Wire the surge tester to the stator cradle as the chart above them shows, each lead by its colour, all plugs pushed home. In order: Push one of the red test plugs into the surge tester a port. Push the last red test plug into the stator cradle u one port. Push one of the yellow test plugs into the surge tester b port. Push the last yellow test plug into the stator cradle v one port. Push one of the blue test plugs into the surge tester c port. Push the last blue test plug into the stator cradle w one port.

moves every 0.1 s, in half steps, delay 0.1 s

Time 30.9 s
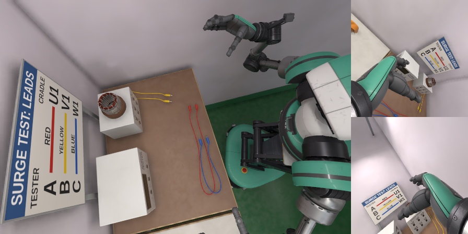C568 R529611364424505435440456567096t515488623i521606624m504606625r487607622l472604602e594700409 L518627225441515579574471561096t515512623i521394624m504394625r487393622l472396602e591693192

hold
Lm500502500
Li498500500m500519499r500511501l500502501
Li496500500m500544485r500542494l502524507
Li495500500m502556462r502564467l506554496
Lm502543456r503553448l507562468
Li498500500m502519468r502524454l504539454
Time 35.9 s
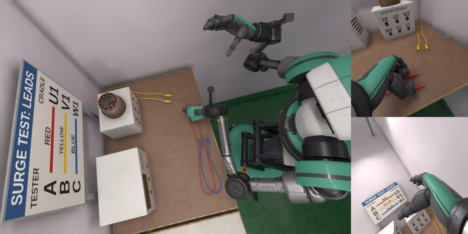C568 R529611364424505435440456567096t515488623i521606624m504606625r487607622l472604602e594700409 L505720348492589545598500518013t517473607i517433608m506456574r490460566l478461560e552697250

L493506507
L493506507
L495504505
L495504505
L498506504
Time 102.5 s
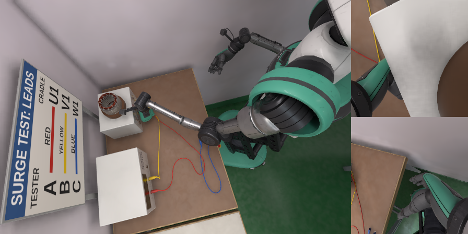C568 R538701396459550424468571563096t515488623i521606624m504606625r487607622l472604602e646678395 L433718344458572556474432568000t515465606i519444608m506455563r490457556l478459551e524669300

L502500500
L504500500
L504498500
hold
Lt503481488i504518487m500499499l500499500
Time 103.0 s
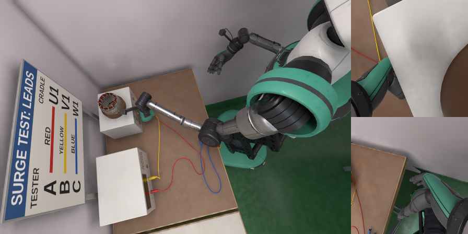C568 R537701396459550424469571563096t515488623i521606624m504606625r487607622l472604602e646678395 L434718344458571556475432568000t517465606i519444608m506455563r490457556l478459551e525670300

Lt502485491i503516490
Lt502483489i504517488
L498500498t502486492i503514491r500499499
L494500498t501491495i501509495
Lt501497499i501504499r500500499
Lt501500500i501500500r500501500
Lt501501500i501499500
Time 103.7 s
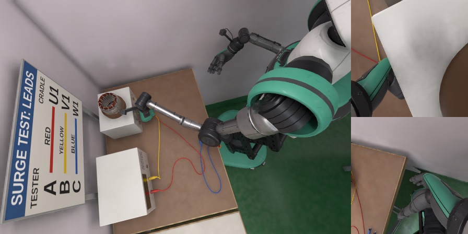C568 R538701396459550424469571563096t515488623i521606624m504606625r487607622l472604602e646678395 L434718344458571556475432568002t516466606i518444609m506454562r490457555l478458551e524669300

Lt500502499i500499499
Lt501503500i500498499
Lt501506501i499494499m500501502r500500502l500501501
Lt500510501i498488499m500502506r500502506l500501503
Lt500507500i498491500m500502508r500501505l500501504
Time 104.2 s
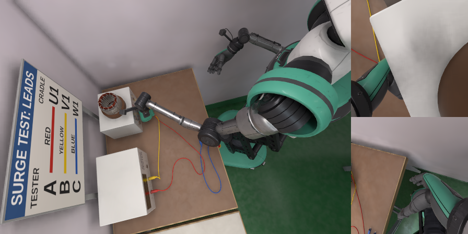C568 R537701396459550424469571563096t515488623i521606624m504606625r487607622l472604602e646678395 L433718344458571556474432568009t517471607i519439608m506455563r490458556l478458551e524669300

L500498500t500502499i499496500m500502508r500503504l501502506
Lt500498499m500500506r500501505l501501503
Lt500498500
Lm500499502l500500502
L502496498r500500502e498498490
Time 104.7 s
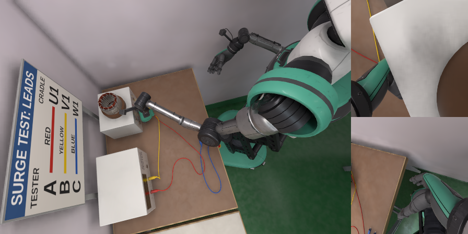C568 R537701396459550424469571563096t515488623i521606624m504606625r487607622l472604602e646678395 L433718344458571556475432568015t517474606i517432608m506457573r490460564l478460557e524669300

L506492494m500500501r500500501
L512486491l501500501
L515482489
L526474491l501501501
L538466494500504500500
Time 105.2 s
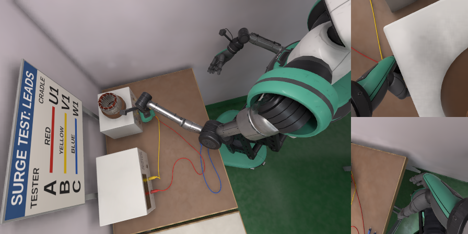C568 R537701396459550424469571563096t515488623i521606624m504606625r487607622l472604602e646678395 L436715341458571556474432568014t517474607i517432608m506457574r490460566l479460559e527671296

L550456504498512504500
L557448513494522508500
L559444523493534514500
L558444529491544518500
L549452528491544518500
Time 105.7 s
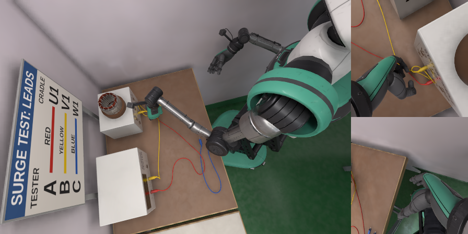C568 R538701396459550424469571563096t515488623i521606624m504606625r487607622l472604602e646678395 L450701345463571561494433574014t517474607i517432608m506457574r490460566l479461559e534674289

L537462522493536514500
L527472517495528510500e499496476
L519480511496520506500e497496480
L510492505
hold
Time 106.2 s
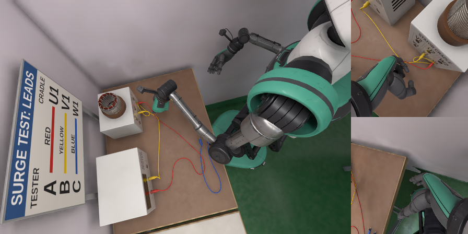C568 R538701396459550424469571563096t515488623i521606624m504606625r487607622l472604602e646678395 L459693350473571565522438576014t517474607i517432608m506457574r490460566l479461559e535673283

L500500500500500500500
hold
B499500500
B493496506
B482490517
B472483527
B466480532
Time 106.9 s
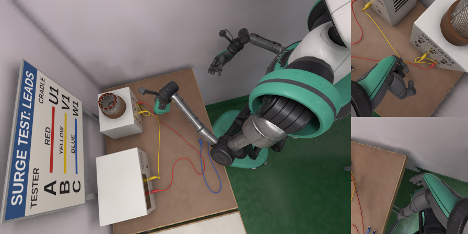C568 R540701393462550422467571562096t515488623i521606624m504606625r487607622l472604602e652678396 L463694344472571564519438577014t517474607i517432608m506457574r490460566l479461559e545673279

B466480533
B472484527
B483490517
hold
hold
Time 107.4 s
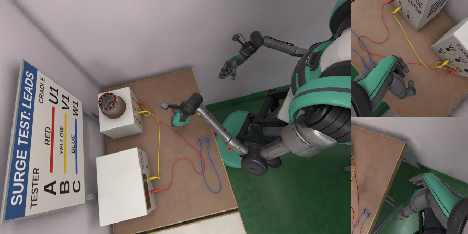C568 R554700385469550419460570559096t515488623i521606624m504606625r487607622l472604602e661678398 L482692329465571562513438578014t517474607i517432608m506457574r490460566l479461559e564673273

hold
hold
hold
hold
hold
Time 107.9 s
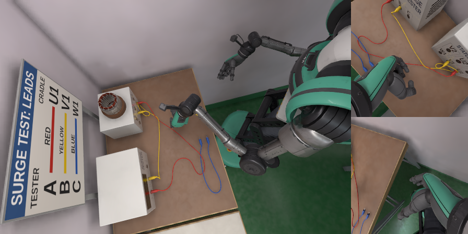C568 R553701385469550419461571559096t515488623i521606624m504606625r487607622l472604602e661678398 L480693329465571561512438578014t517474607i517432608m506457574r490460566l479461559e564673273

hold
hold
hold
L508502495496506502500
L517506487492514503500
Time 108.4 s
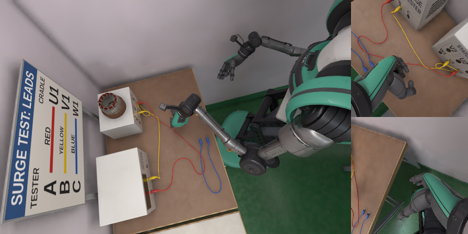C568 R552701385469550419461571559096t515488623i521606624m504606625r487607622l472604602e660678398 L480693329466571561513439578014t517474607i517432608m506457574r490460566l479461559e564673272

L526512480488524505500
L532516472483534509500
L543520465479544510500
L551524460475550512500
L558526454475552516500e547456403
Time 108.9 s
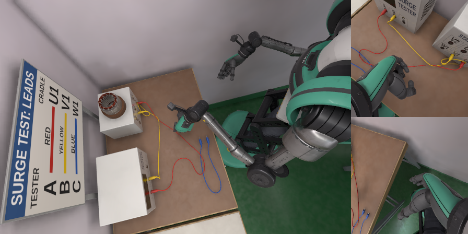C568 R552701385469550419461571559096t515488623i521606624m504606625r487607622l472604602e660678398 L488697323477577559536451579014t517474607i517432608m506457574r490460566l479461559e570671261

L560526452476554520500
L564524453478554522500
L566528451480554523500
L566540449484552525500
L568552449486550525500e579420442
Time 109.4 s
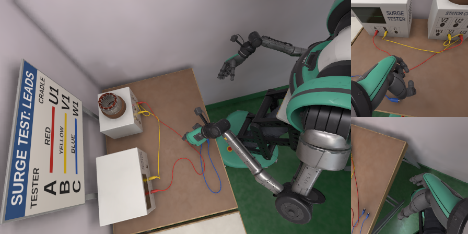C568 R552701385469550419461571559096t515488623i521606624m504606625r487607622l472604602e660678398 L506706308490587548582480553014t517474607i517432608m506457574r490460566l479461559e591651232

L562554455490542523500
L549550462495534518500
L536540473495524512500
L523526482497516510500
L513514491
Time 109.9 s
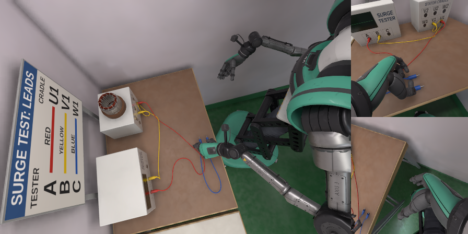C568 R553701385469550419461571559096t515488623i521606624m504606625r487607622l472604602e661678398 L520718298490589544597499524014t517474607i517432608m506457574r490460566l479461559e604640227

L504504496500502502500
L500500500
hold
hold
L485504507t500499500
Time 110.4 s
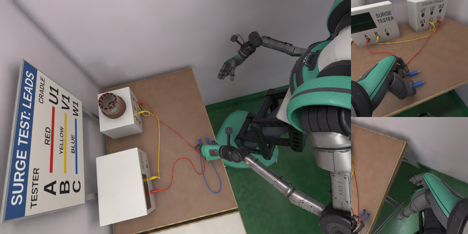C568 R552701385469550419461571559096t515488623i521606624m504606625r487607622l472604602e661678398 L521719297490589544598500522014t517474607i517432608m506457574r490460566l479461559e605640227

L475510512t500497499i500503499m500500499l500500499
L471514516t500499500i500501500m500500501l500500501
L475516512t501497499i501503499m500500499l500500499e467518506
L483518507t500501500i500499500m500500501l500500501
L492516501
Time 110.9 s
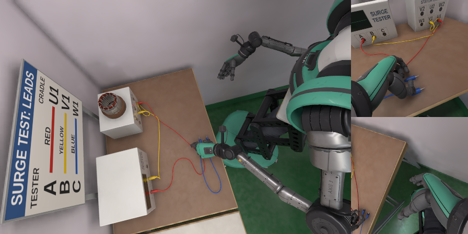C568 R552701385469550419461571559096t515488623i521606624m504606625r487607622l472604602e661678398 L515723300490589544598500522011t517471606i518434607m506457574r490460566l479461559e598645229

L494512500
L494508498
L492510497
L492512497
L496514500
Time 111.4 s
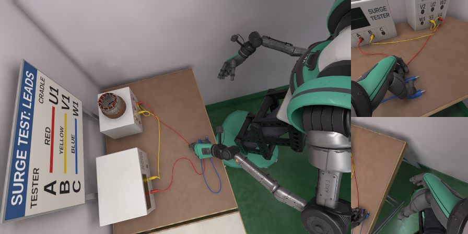C568 R553701385469550419461571559096t515488623i521606624m504606625r487607622l472604602e661678398 L512725300490589545598500522013t518473606i517433607m506457574r490460566l478461560e596646229

L500512500
L500506500t499500501
Li500500501r500499501
hold
L500502500t500498500i500502500
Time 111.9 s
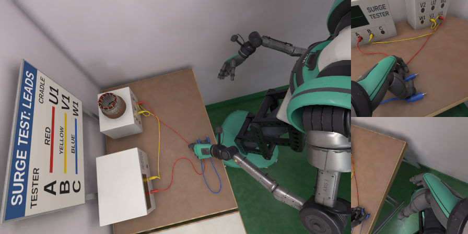C568 R553701385469550419461571559096t515488623i521606624m504606625r487607622l472604602e660678398 L512727300490589544598500522012t517473606i517433608m506457574r490460566l478461560e596648230

Lt500495500i500505500
hold
Li501505500
Li501505500
Li501505500
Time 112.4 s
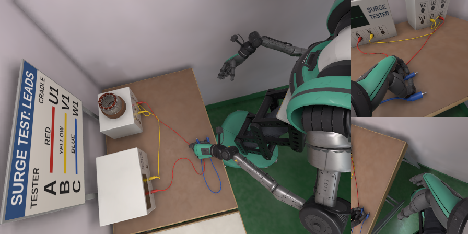C568 R553701385469550419461571559096t515488623i521606624m504606625r487607622l472604602e660678398 L513727300490589544598500522006t518468606i518439608m506457574r490460567l478461560e597648230

L500500500t499498500i500505500
Lt499497500i500505500
Lt500500499i500501500
Lt500494497i501506497m500500498r500500498l501500498
Lt501487494i502512493m500500497r500500497l501500497
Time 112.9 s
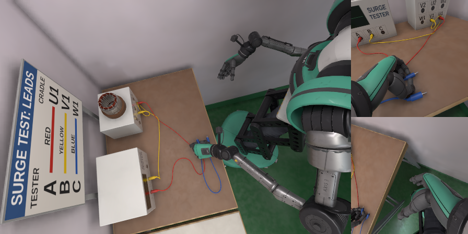C568 R552701385469550419461571559096t515488623i521606624m504606625r487607622l472604602e660678398 L512727300490589544598500522003t518468606i518443608m506457574r490459566l479461560e597648230

Lt502484492i503515491m500500497
Lt502486493i503513492m500500497r500500497l501500497
Lt501491496i502509495m500500497r500500497
Lt501494498i501507497m500500497l501500497
Lm500500497r500500497
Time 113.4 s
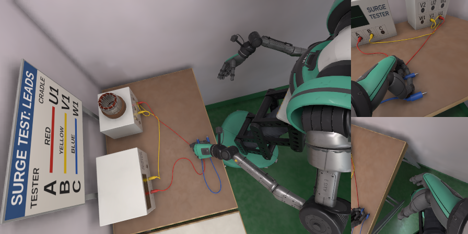C568 R552701385469550419461571559096t515488623i521606624m504606625r487607622l472604602e660678398 L513727300490589544598500522001t517466606i519444608m506457569r490460562l479461556e597648230

L500496500t501493497m500500497l500500498
L500490500i502508496m500500497r500499497l500500498
L498482498500498500500
L494476496500494498500m500500497r500499497l500499498
L483456489502478498500
